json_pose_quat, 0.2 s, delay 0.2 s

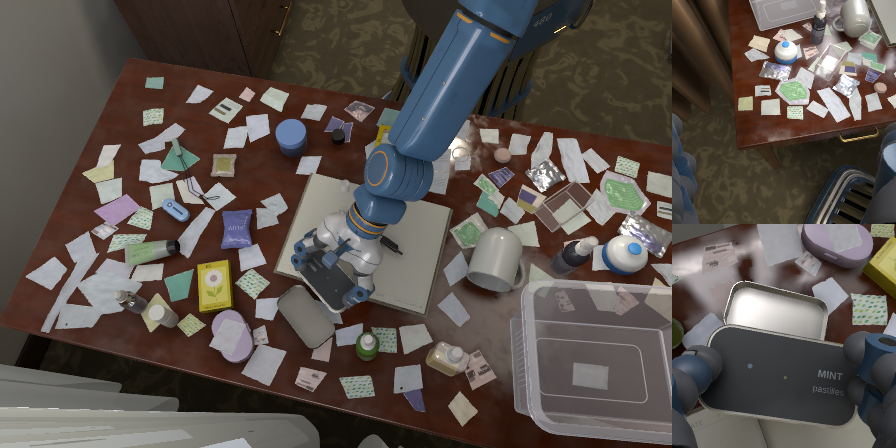R 408 -692 95, 11 -62 -77, -96 -28 9, 77, tips 0 -50 116, 15 44 118, -16 54 117. L 427 61 319, 47 -61 -64, -80 -61 0, 115, tips 0 72 116, 15 -71 117, -15 -71 117. Camera 610 -767 825, -34 17 -92, 53 85 -4
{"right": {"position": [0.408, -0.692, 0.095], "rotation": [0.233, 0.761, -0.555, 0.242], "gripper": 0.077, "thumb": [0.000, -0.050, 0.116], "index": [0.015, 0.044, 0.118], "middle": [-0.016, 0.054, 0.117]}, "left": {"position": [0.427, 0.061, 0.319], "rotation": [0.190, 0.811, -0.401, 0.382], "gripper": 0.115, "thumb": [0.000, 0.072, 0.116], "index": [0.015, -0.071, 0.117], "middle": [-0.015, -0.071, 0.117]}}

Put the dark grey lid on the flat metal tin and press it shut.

{"right": {"position": [0.418, -0.694, 0.096], "rotation": [0.242, 0.744, -0.576, 0.237], "gripper": 0.062, "thumb": [0.000, -0.044, 0.116], "middle": [-0.015, 0.045, 0.118]}}
